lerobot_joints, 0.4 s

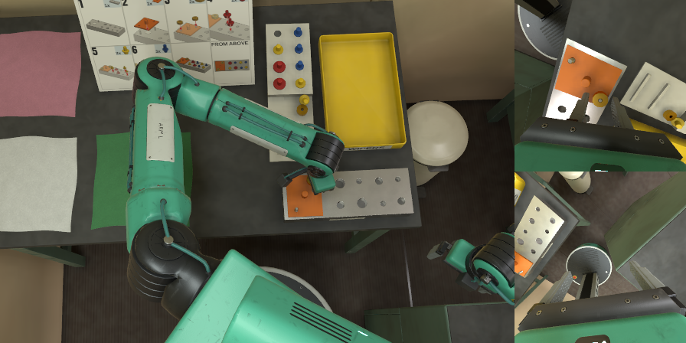R joints 76 56 -78 136 -95 96 -101, 398 -215 1094, 0 0 -100, 0 -100 0, 110. L joints 63 42 -90 120 64 -85 -140, 438 145 924, -1 0 -100, 63 78 0, 42. Torso joints 758. Base. Camera 88 72 2221, 21 15 -97, 57 -82 0
{"right_j1.pos": 76.4, "right_j2.pos": 56.3, "right_j3.pos": -77.6, "right_j4.pos": 136.0, "right_j5.pos": -94.5, "right_j6.pos": 96.1, "right_j7.pos": -101.3, "right_grip.pos": 100, "left_j1.pos": 63.1, "left_j2.pos": 41.8, "left_j3.pos": -89.7, "left_j4.pos": 119.6, "left_j5.pos": 63.9, "left_j6.pos": -85.0, "left_j7.pos": -139.8, "left_grip.pos": 38, "t1.pos": 757.9, "forward.pos": 0.0, "left.pos": 0.0, "turn_left.pos": 0.0}

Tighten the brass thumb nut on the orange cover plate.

{"right_j1.pos": 76.4, "right_j2.pos": 56.3, "right_j3.pos": -77.6, "right_j4.pos": 136.1, "right_j5.pos": -94.5, "right_j6.pos": 96.1, "right_j7.pos": -101.3, "right_grip.pos": 100, "left_j1.pos": 57.0, "left_j2.pos": 41.6, "left_j3.pos": -82.7, "left_j4.pos": 119.7, "left_j5.pos": 61.5, "left_j6.pos": -89.1, "left_j7.pos": -93.1, "left_grip.pos": 38, "t1.pos": 757.9, "forward.pos": 0.2, "left.pos": 0.1, "turn_left.pos": 0.0}
